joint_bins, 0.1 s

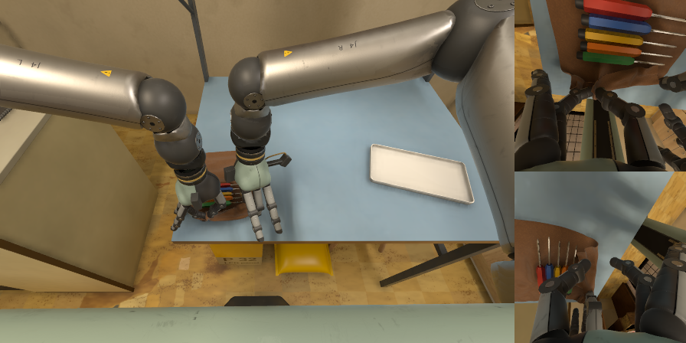R joints 102 10 -107 105 -70 22 -21, 389 15 56, -26 3 -97, -87 -44 22, 28, tips 0 -23 145, 23 99 132, 0 22 147, -23 101 131. L joints 106 33 -113 128 -66 8 -80, 371 114 45, -11 -7 -99, 13 -99 6, 0, tips 0 0 143, 23 -84 143, 0 -16 145, -23 -86 142. Torso joints 678. Base. Camera 127 1 574, 57 -1 -82, -1 -100 0

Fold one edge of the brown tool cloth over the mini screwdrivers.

128 128 128 128 128 128 128 58 128 128 128 128 128 128 128 128 128 128 128 128 127 127 127 129 129 124 129 0 128 128 128 128 128 128 128 128 128 128 128 128 128 128 128 128
